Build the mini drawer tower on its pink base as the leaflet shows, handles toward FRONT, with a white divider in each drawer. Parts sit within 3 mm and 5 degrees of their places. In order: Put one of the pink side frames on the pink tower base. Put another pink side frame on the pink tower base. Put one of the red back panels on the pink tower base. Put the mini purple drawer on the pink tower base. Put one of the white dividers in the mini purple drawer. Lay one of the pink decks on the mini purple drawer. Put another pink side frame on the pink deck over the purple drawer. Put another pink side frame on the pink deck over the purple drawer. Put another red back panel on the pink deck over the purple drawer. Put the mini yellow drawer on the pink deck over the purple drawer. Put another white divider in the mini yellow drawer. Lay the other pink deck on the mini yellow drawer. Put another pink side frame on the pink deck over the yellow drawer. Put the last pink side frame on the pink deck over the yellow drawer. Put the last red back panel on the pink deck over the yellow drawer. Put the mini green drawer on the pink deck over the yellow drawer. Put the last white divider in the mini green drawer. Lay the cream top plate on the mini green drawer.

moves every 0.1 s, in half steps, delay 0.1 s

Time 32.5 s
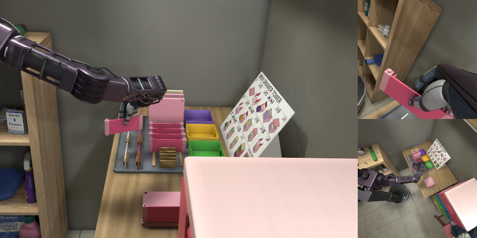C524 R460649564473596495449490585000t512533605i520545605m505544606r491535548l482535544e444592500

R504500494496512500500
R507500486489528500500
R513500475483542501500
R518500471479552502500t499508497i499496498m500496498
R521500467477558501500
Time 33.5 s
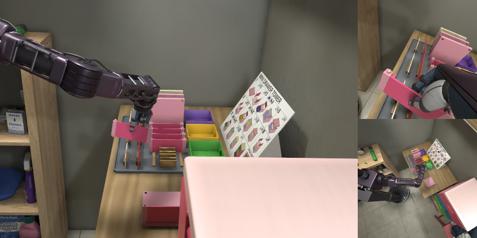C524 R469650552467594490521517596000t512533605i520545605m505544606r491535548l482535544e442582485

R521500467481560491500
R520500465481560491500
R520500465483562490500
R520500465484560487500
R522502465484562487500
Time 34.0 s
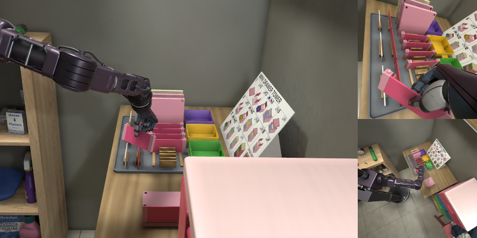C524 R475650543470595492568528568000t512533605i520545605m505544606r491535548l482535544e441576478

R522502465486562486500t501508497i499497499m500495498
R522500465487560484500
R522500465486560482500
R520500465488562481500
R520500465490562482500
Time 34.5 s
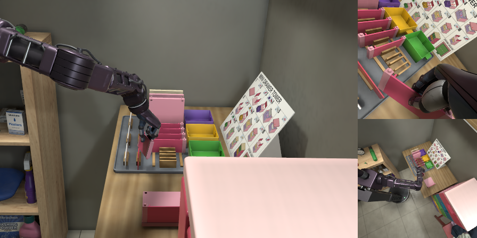C524 R481651533479598493595522520000t512533605i520545605m506544606r491535548l482535544e440574476

R520500465490560482500
R520502465492560482500
R520502465494560481500
R518502466496558480500
R514500472497550482500
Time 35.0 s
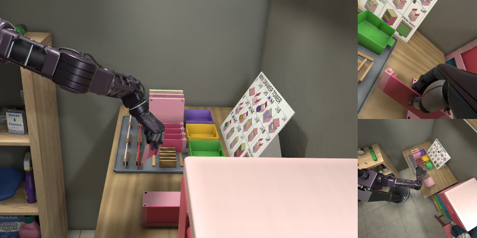C524 R487651524492600495594506467000t512533605i520545605m506544606r491535548l482535544e440577478

R511500476498542486500
R511502480499538487500e510498518
R511502480499538487500e518480527
R513498479500540485500e519472529
R513498475502544484500e515476526
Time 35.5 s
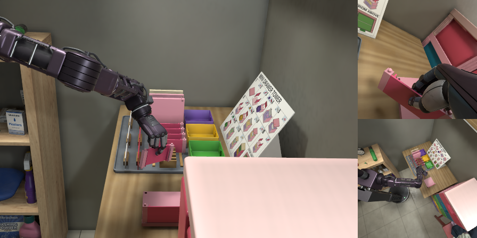C524 R491652518503600496575495435000t512533605i520545605m506544606r491535548l482535544e442577482

R514500470504550483500e514480529
R517502467507554482500e514482529
R518502466509558481500e512484528
R518504466509558481500e512498528
R514536472507552482500e508516536
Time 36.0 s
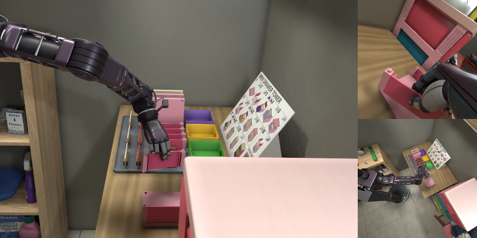C524 R497652510517598497536491407000t512533605i520545605m506544606r491535548l482535544e446572489

R510570478506542484500e511540552
R505580487505526491500e506542550
R500566496
R497538499
R496514500
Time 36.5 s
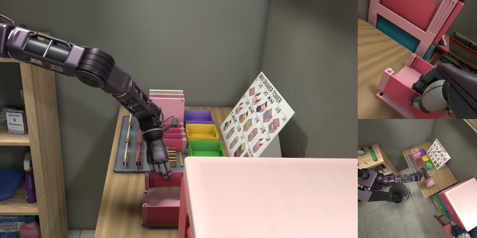C524 R499668506525597496511493401000t512533605i520545605m506544606r491535548l482535544e448580500

hold
hold
hold
R499502503500504504500m499494497
R500506504499508509500
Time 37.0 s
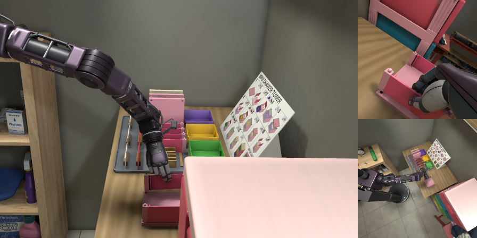C524 R499669506525597496511493401000t512533605i520545605m506544606r491535548l482535544e448581501

R497506503
R496504502499504503500
R496504502
R498506501
R498508501
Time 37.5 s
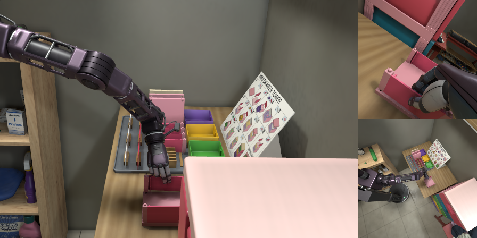C524 R499671507521598495507493401000t512533605i520545605m506544606r491535548l482535544e448583504

R498508501
hold
hold
R497494499
R498486501
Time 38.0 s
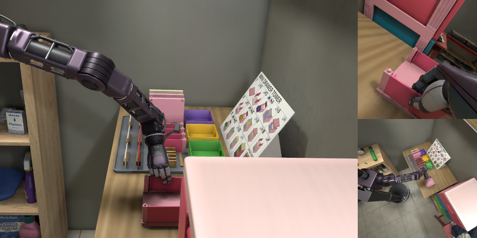C524 R499671507521598495507493401000t513533605i520545605m506543606r491535548l482535544e448584505

R498486501
hold
hold
hold
R497498499501496497500
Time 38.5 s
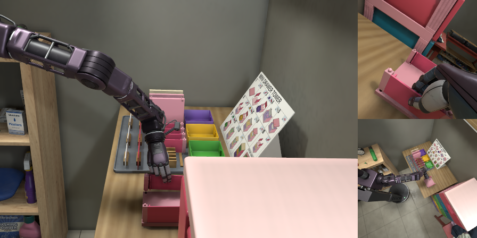C524 R499670507521598495507493401000t513533605i520545605m506543606r491535548l482535544e448583504

R496500500500494496500
R496502500
R496502500
R497504499500498500500
R498506501
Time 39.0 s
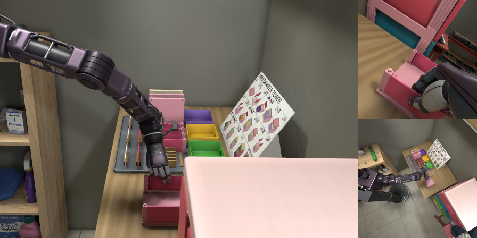C524 R499670507523597495510493401000t513533605i520545605m506543606r491535548l482535544e448583503

R498508501
R498508501
hold
hold
hold
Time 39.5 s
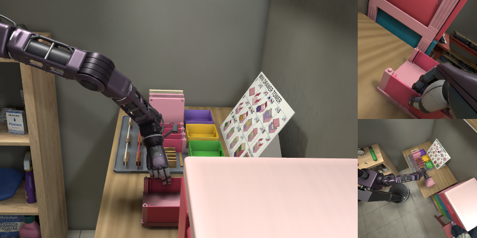C524 R499672507523597496511493401000t513533605i520545605m506543606r491535548l482535544e448584504

Rt500506498i499498499m499496498
Rt500502500i500499500m500499500
R498498501t500499500i500501500m500501500
R498496501t500497500i500503500m500503500
R498488501t500495500i500505500m500505500
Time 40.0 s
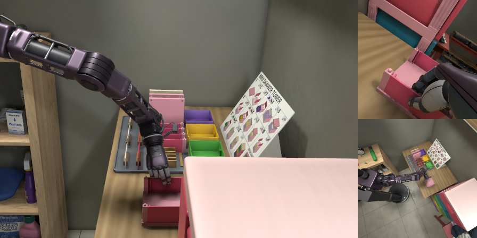C524 R499672507522597496511493401001t513531605i520546605m506544606r491535548l482535544e448584504

R498478501t500491499i500509500m500512499r500499502l500500502
R498460501t500494499i500507500m500509499r500499505l500500503
R498444501l500499503
R497442499t500499500
R497450499r500500502l501498503e500470478
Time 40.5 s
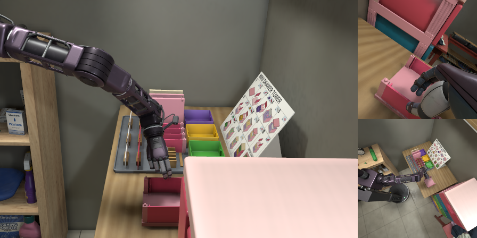C524 R499663507523597496511493401018t513524604i520554605m506555605r491534552l482534547e448579499

R498470501r500500502
hold
Rr500500502l500500501
Rl500500501
hold
B497498502
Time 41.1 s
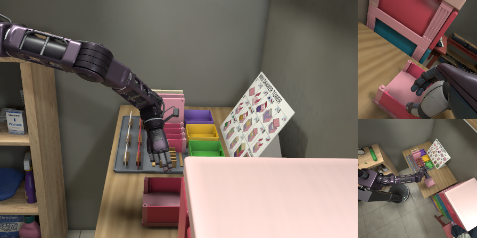C524 R499658507522597496511493401019t513523604i520554605m506555605r492534555l482533550e448575496

B489491509
B478482518
B467473526
B460467531
B456463534
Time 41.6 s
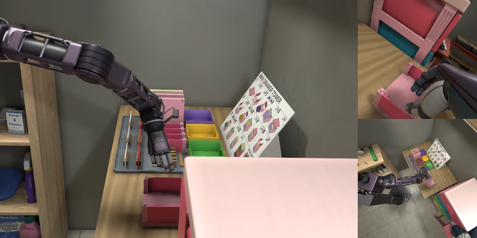C524 R500658503523597497517493402019t513523604i520554605m506555605r492534555l482532550e449575491

B456463535
B460467532
B467473527
B476480519
B487489510
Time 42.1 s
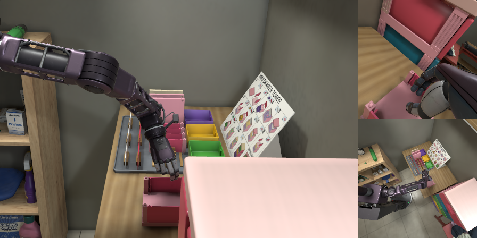C524 R503658495523597500528493404019t513523604i520554605m506555605r492534556l482532550e454575477

hold
hold
hold
hold
hold
